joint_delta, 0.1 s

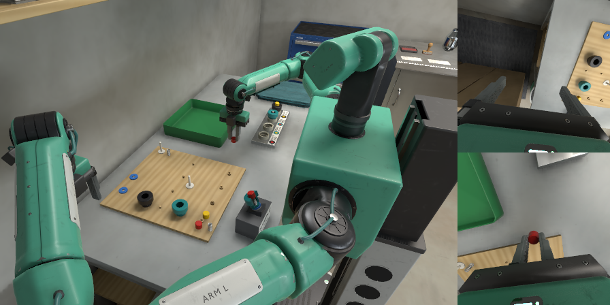R joints 99 70 -100 129 -89 87 -28, 433 -313 110, -1 0 -100, -100 6 1, 21. L joints 104 57 -84 99 -80 106 -136, 570 340 278, 1 0 -100, 0 -100 0, 110. Torso joints 542. Camera 118 619 767, 27 -75 -60, -94 -35 2

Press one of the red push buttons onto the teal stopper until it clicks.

R515584486499494512416489 L499500500500499499500500 T501
